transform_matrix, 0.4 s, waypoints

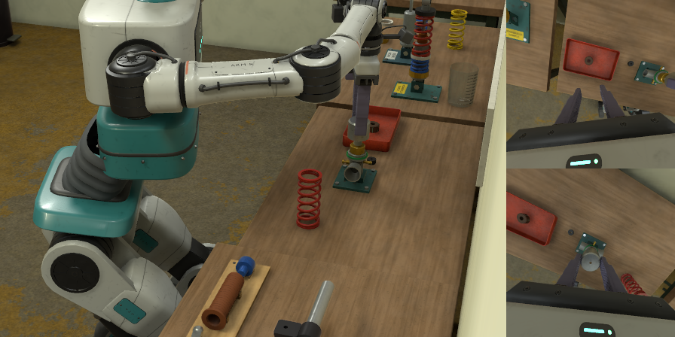R 480 50 140, 0 0 -100, 0 -100 0, 46. L 480 290 165, 0 0 -100, 8 -100 0, 46. Base. Camera 249 -1573 932, 0 87 -49, 100 0 0
right matrix: 1.000 0.002 -0.003 0.480 0.002 -1.000 0.002 0.050 -0.003 -0.002 -1.000 0.140; gripper: 0.046
left matrix: 0.997 0.078 0.000 0.480 0.078 -0.997 -0.002 0.290 -0.001 0.002 -1.000 0.165; gripper: 0.046
base: 0.000 0.000 0.000

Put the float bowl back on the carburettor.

right matrix: 1.000 0.000 -0.002 0.480 0.000 -1.000 0.003 0.050 -0.002 -0.003 -1.000 0.137; gripper: 0.041
left matrix: 0.997 0.078 0.000 0.480 0.078 -0.997 -0.003 0.290 0.000 0.003 -1.000 0.165
